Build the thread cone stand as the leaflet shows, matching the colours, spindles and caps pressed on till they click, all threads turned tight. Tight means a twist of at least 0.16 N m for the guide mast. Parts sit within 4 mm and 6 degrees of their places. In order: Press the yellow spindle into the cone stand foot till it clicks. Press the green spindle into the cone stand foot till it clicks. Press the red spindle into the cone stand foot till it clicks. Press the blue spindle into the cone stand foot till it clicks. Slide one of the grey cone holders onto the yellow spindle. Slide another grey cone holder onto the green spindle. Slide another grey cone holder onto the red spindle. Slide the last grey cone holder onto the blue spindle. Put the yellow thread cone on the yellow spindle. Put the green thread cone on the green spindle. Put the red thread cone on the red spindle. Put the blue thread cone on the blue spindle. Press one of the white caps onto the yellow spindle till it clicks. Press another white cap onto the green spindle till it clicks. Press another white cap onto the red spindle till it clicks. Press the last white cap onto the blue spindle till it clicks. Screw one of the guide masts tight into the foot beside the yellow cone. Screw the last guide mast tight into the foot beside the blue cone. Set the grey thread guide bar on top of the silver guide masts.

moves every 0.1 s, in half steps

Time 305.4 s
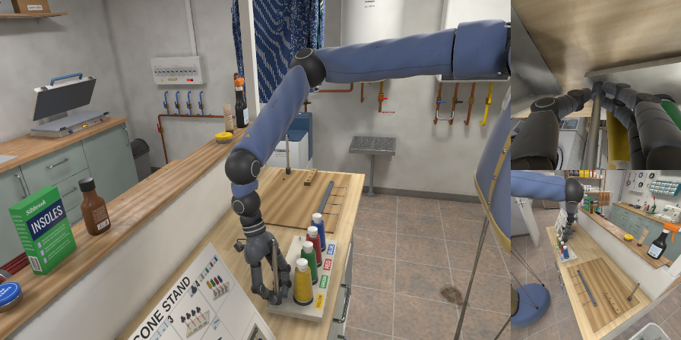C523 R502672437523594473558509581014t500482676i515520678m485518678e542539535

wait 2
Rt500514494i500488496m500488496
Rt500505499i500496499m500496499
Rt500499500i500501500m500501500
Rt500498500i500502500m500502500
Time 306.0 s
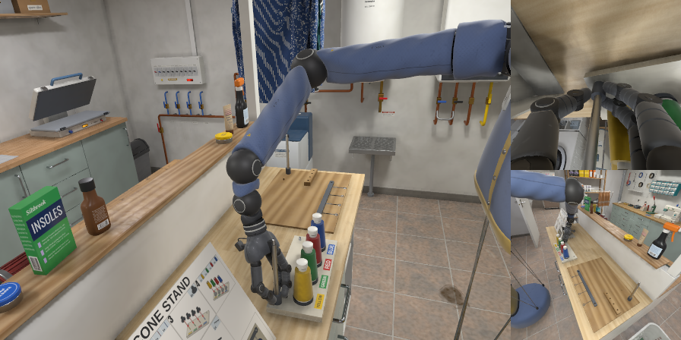C523 R502672437522593472561510579017t500481676i515521678m485520678e543540536

Rt500497500i500503500m500503500
Rt500497500i500503500m500503500
hold
Ri500502500
R502498497500496500500
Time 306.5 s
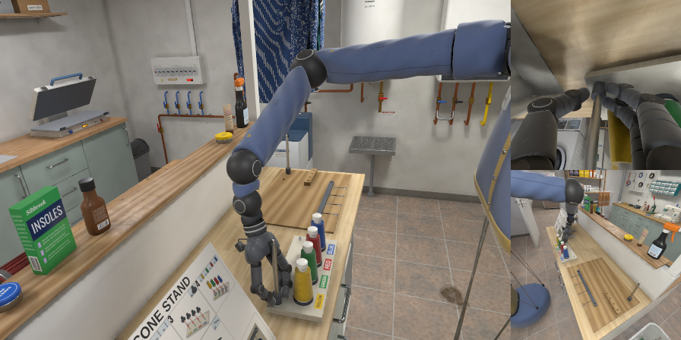C523 R502672437522593471560510579024t500478676i515525678m485523678e543540537

R501498496500482500500
R501498496500464500500
R500498493500438500500t500499500i500499500e455454420
R499496492502418501500t500498500i500498500m500501500
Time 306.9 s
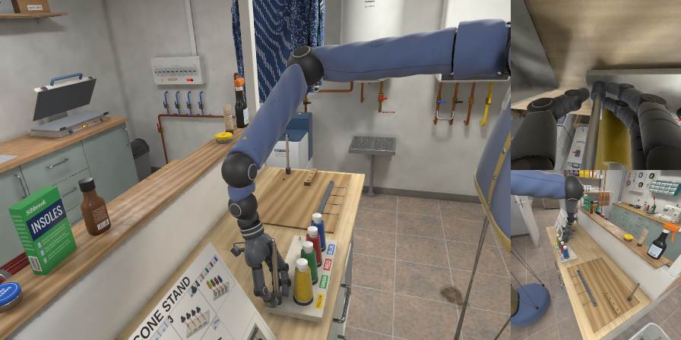C523 R503673436527593475545511589024t500477676i515525678m485523678e537535528

R499496492502408501500
R503496492503410500500
R504496495503428500500
R504496495501448498500
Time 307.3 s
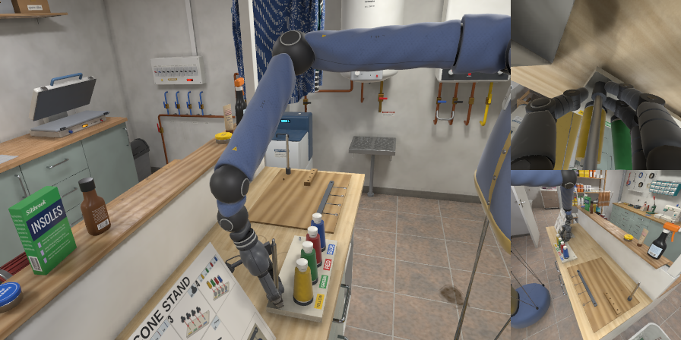C523 R503672436536593498478510597026t500476676i515524678m485524678e527524504

R501496498500472500500
R501498498
hold
hold
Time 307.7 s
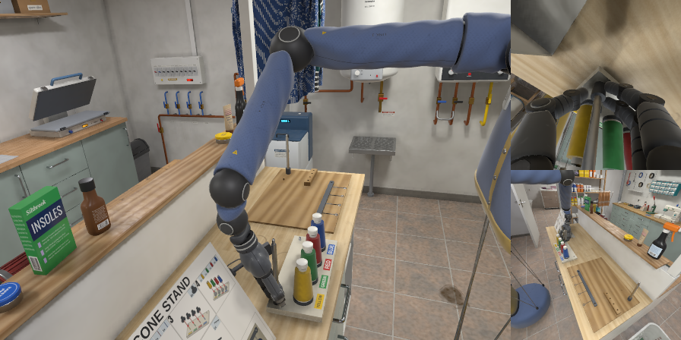C523 R503672436536593502466510594026t500476676i515524678m485524678e526522500

hold
Rt500499500
hold
R504496495
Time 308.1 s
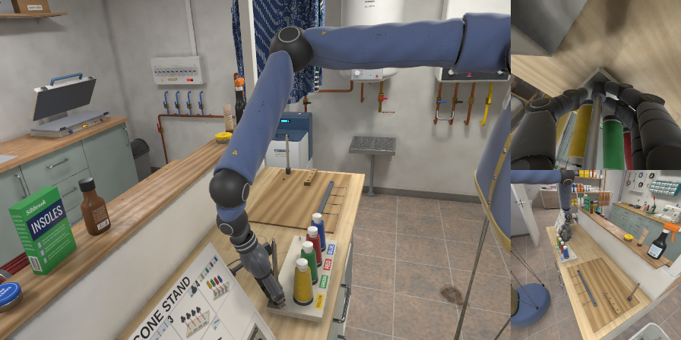C523 R503672436536593503467510594026t500475676i515524678m485524678e526522499

hold
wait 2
Rt500504500i500501500m500495500
R500498497
Rt500504500m500495500
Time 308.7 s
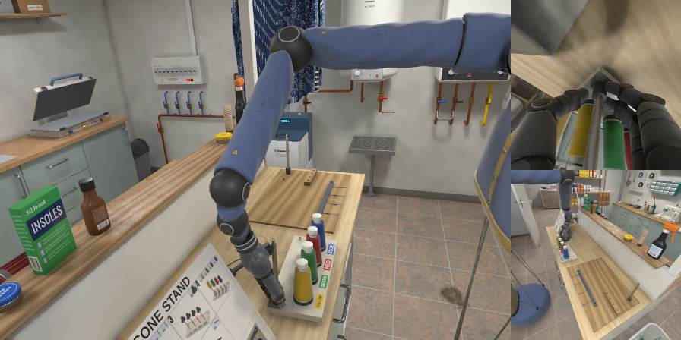C523 R503672436536593503467510594024t500477676i515525678m485522679e526522499

Rt500504500m500500499
Rt500504500m500501499
Rt500504500
Rt500504500
R501498498t500502499i500498499m500497499
Rt500506497i500494498m500493498
Rt500509496i500491498m500490497
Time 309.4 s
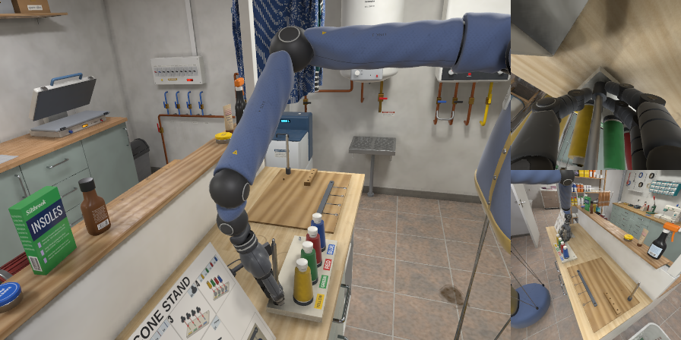C523 R503672436536593502467510594017t500483676i515523677m485522678e526522499

Rt500511496i500492498m500490497
Rt500512495i500492498m500490497
hold
Rt500513495i500492498m500489497
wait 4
R501498498500506500500
R501498498500516500500
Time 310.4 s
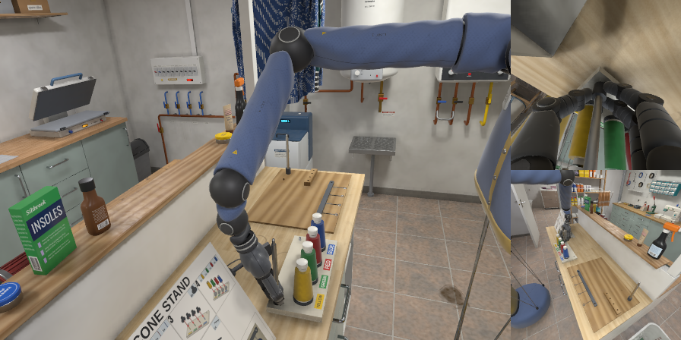C523 R503672436536593502469510595015t500484676i515522677m485521678e526522500

R500498500500528500500
R500498500500542500500
R502498501500552500500
R502498501500556500500t500514494i500490497m500487496
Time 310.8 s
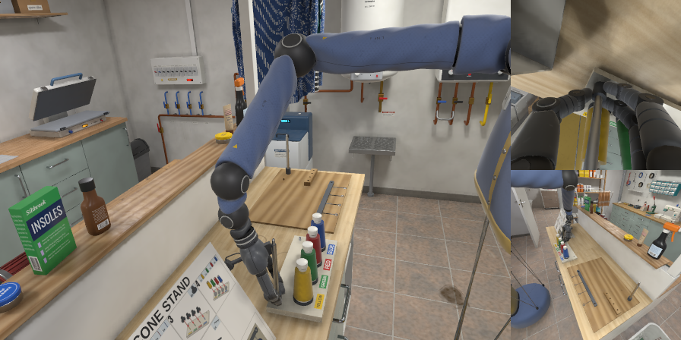C523 R503672436534594491500510600015t500484676i515521677m485521678e530527511

R502498501500556500500t500516493i500489497m500486495
R503498500498556499500t500518491i500488496m500484494
R503498500498556499500
R506498499500556500500
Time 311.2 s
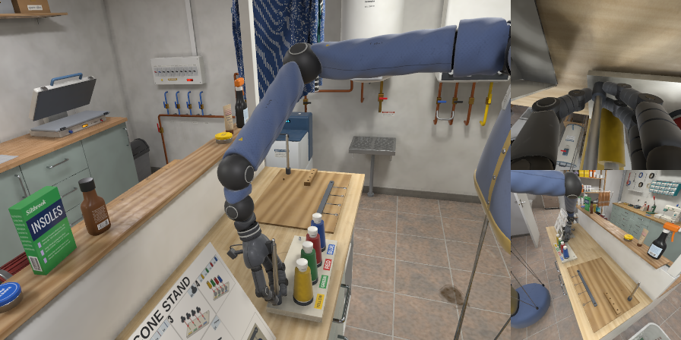C523 R502672436528594478539510592014t500484676i515521677m485520678e536534526

R504498498500550500500i500489496
R505498496498540499500
R504498495498526499500
R504498495
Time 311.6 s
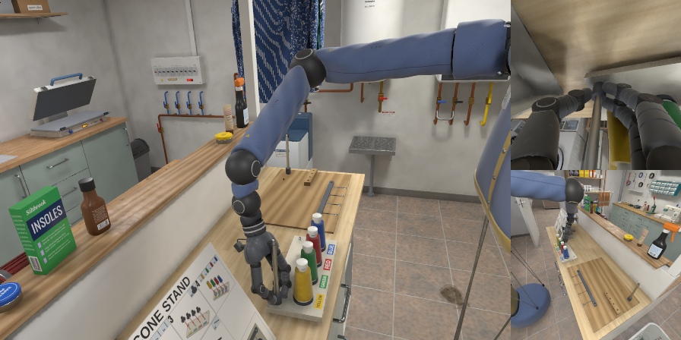C523 R502672437522594473559509580014t500483676i515520676m485520678e542540535

hold
hold
Rt500510496i500495499m500493498
Rt500499500i500499500m500499500
Rt500498500i500502500m500501500
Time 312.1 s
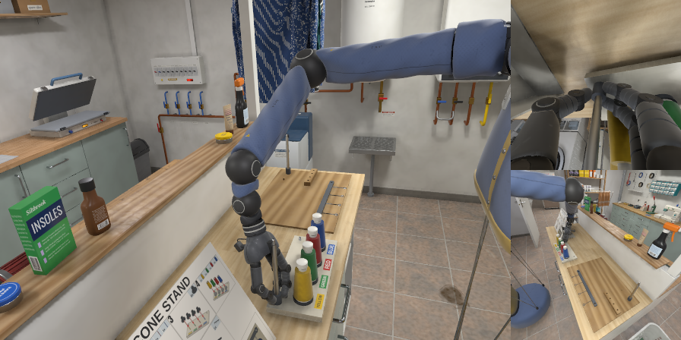C523 R502672437522594473560510580016t500483676i515520677m485521678e542540536

Rt500497500i500503500m500502500
Rt500497499i500504500m500503499
Rt500498500m500503500
Rt500499500i500502500m500501500
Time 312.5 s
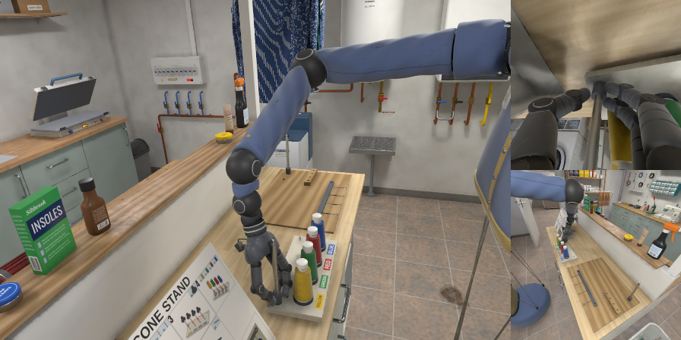C523 R502672436522593472560510579023t500479676i515525677m485524678e542540536

hold
R502498497500494500500
R502498497500482500500
R501498496500462500500
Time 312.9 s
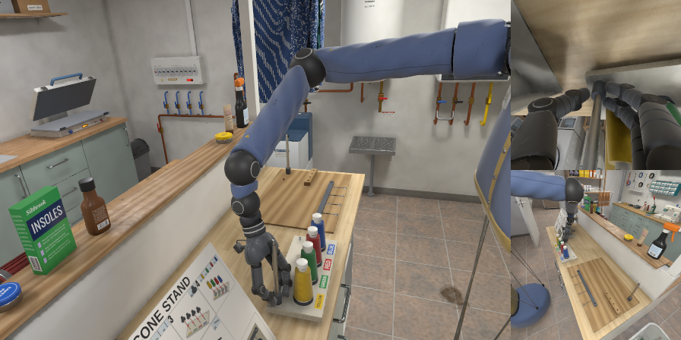C523 R503672437524593474553510584023t500479676i515525677m485523678e541539534

R500498493500442500500t500499500
R499496492500428500500t500497500i500499501e447452404
R500496493500424500500
R502496494502434501500
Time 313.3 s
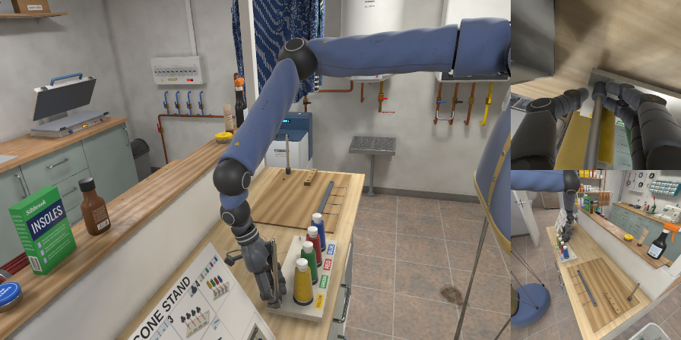C523 R503672436533593486511511599026t500476676i515526678m485523678e532530517

R502496497502452501500t500499500i500498500
R502496497501470498500
hold
hold
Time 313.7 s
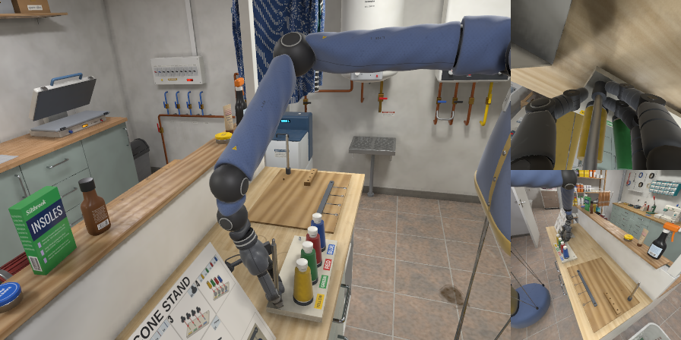C523 R503672436536593495487510599026t500476676i515525678m485524678e529526508

R501500498502500501500
hold
hold
Rt500504500i500501500m500495500
hold
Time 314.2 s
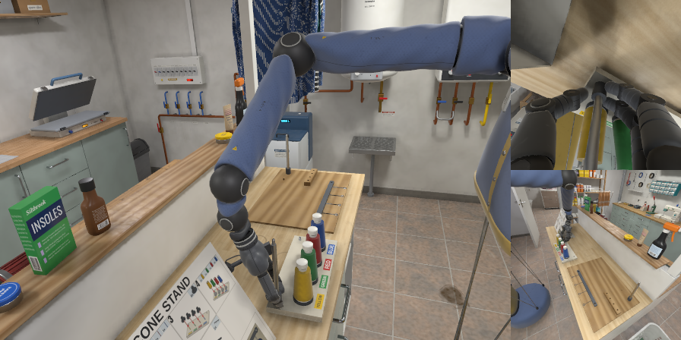C523 R503672436535593496487510599025t500476676i515525678m485523678e528526507

Rt500504500m500499500
Rt500504500m500501499
Rt500504500
Rt500504500m500501500
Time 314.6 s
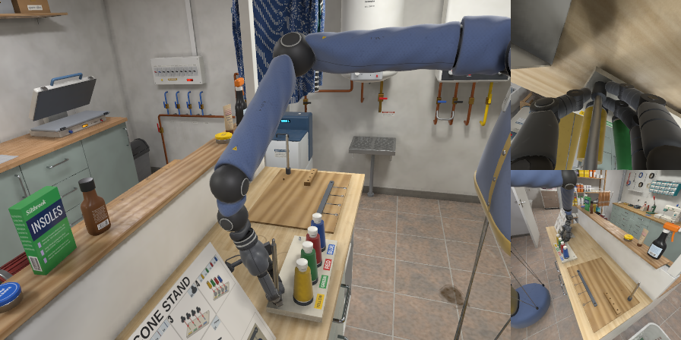C523 R503672436535593496487510599019t500482676i515525678m485523678e528526507

Rt500504500
Rt500505498i500495499m500495499
Rt500512495i500489497m500489497
Rt500518491i500485495m500485495
hold
Rt500519491i500486495m500486495
Ri500486496
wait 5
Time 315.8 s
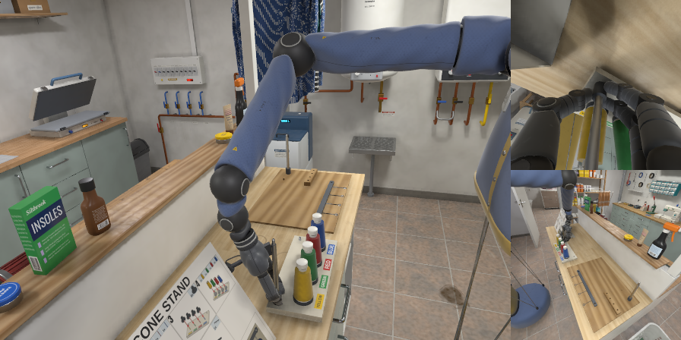C523 R503672436535593496487510599015t500485676i515523677m485521677e528526507

R501496498500506500500
R500496500500516500500
R500498500500528500500
R500498500500542500500
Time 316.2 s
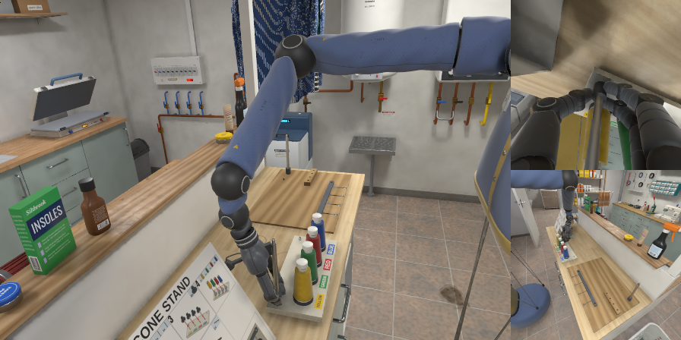C523 R503672436534594491501509600014t500485676i515522677m485520677e530528511

R499496502498552499500
R500496503498556499500
R503498502498558499500
R506498499500558500500
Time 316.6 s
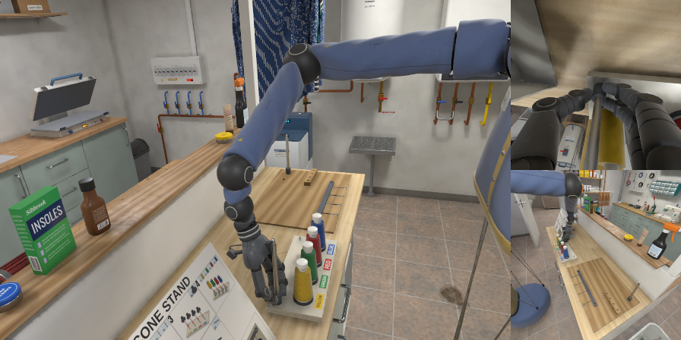C523 R502672437528594478539510592014t500484676i515520677m485522678e536535526

R507498498498552499500i500490497m500485495
R508498496498540499500
R510498493498526499500
Ri500493497m500482494e507506510
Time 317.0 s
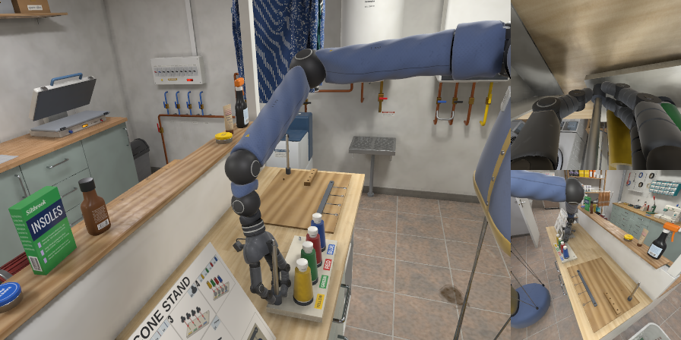C523 R501672437521594473559510580014t500484676i515518677m485523678e542540535

R510498490
hold
hold
Rt500510496i500497499m500491498
Rt500499500i500500501m500499500
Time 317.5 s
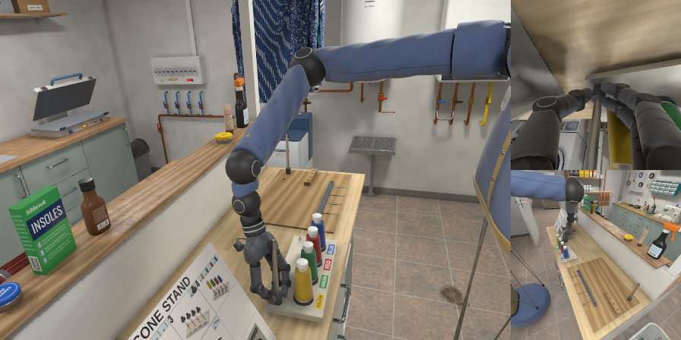C523 R501672437521594473559510580014t500484676i515518677m485523678e542539536

Rt500498500i500502500m500501500
Rt500498500i500503500m500502500
Rt500497500i500505500m500504500
R505498494t500492500i500507501m500505500
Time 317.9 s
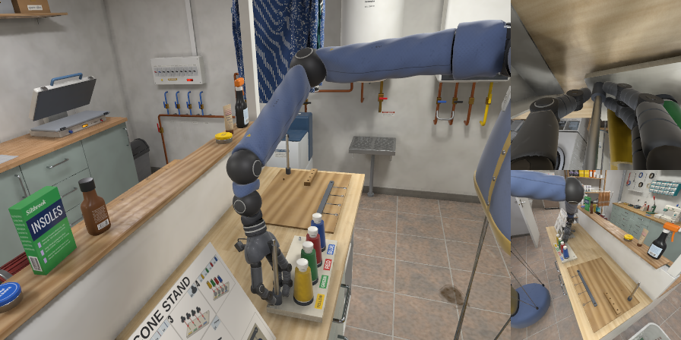C523 R502672437521594472560510580022t500480676i515522677m485526678e542539536

Rt500491500i500508501m500502500
Rt500494500i500507501m500499500
Ri500504501
Ri500499501m500498500
Ri500497500
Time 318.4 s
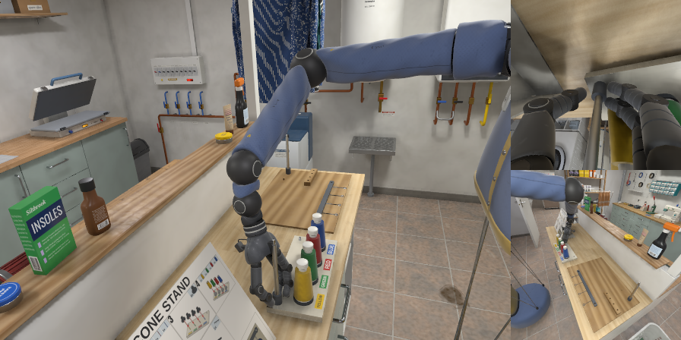C523 R502672436522594472560510579033t500473676i515529678m485527678e542539536

hold
Ri500498500
hold
hold
R501486498t500497500i500503500m500503500
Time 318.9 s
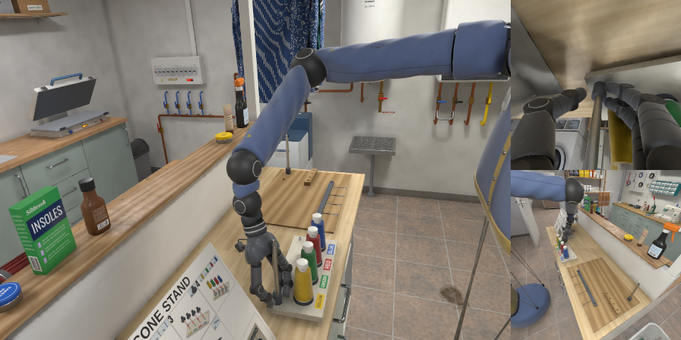C523 R502672436522594472560510579031t500473676i515526678m485526678e542539536

R501470498
R501446498
R502424497
R500402497
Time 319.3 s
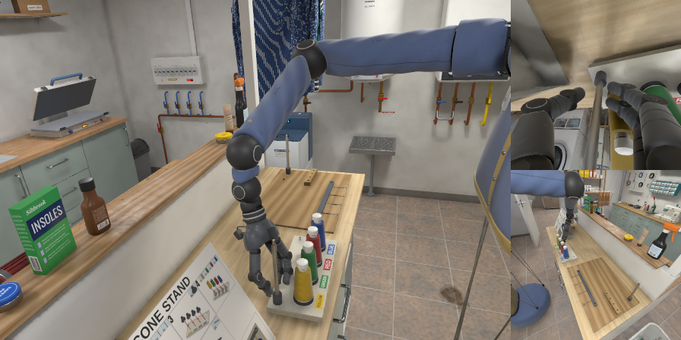C523 R502660436521594472560510579037t500470676i515529678m485529678e543533538

R500390497
R501386498
R501386496500500497500
R500390497e510434507
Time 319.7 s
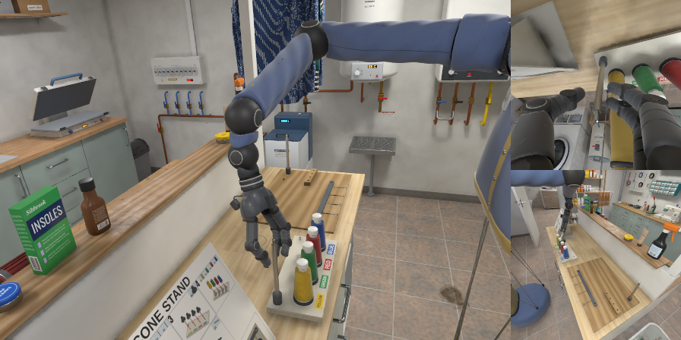C523 R502636436521594472560510579037t500470676i515529678m485529678e546520542

R501398498e511434506
R501416508501500498500
R503436522501502498500
R507456550503506500500
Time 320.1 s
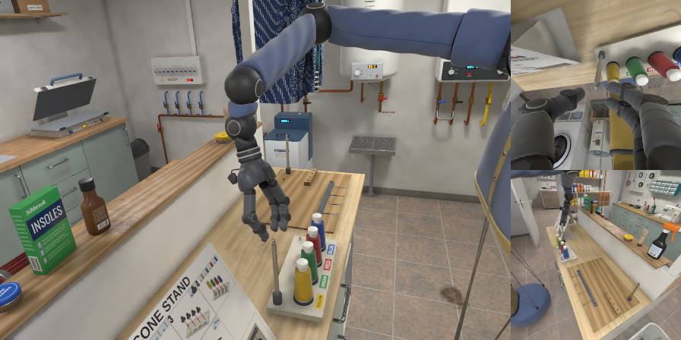C523 R503620440521594472561510578037t500470676i515529678m485529678e549508545

R512468580504508501500
R515478606506510502500
R515488622506512502500
R519496627509512502500e571484572
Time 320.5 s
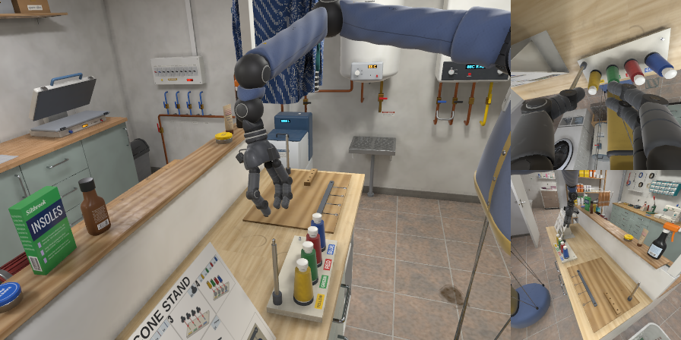C523 R506617464517595474567508573037t500470676i515529678m485529678e562504559

R518500629509512502500e570484563
R516500628509512502500e569486558
R516502628509512502500
R516500628510512503500
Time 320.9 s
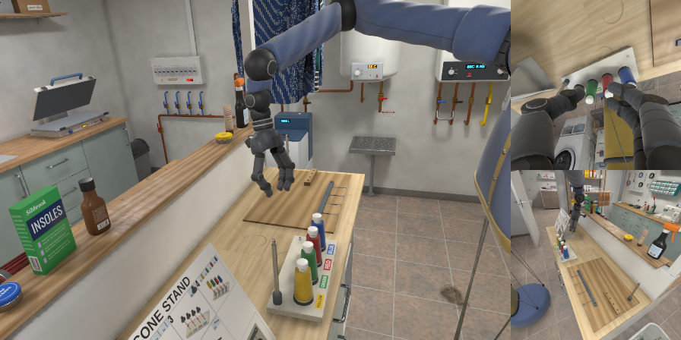C523 R509617492513597478574506567037t500470676i515529678m485529678e577501572

R519502627509512502500
R518502629510514500500
R516502631510514500500e562496537
R516500628512512501500e560494533
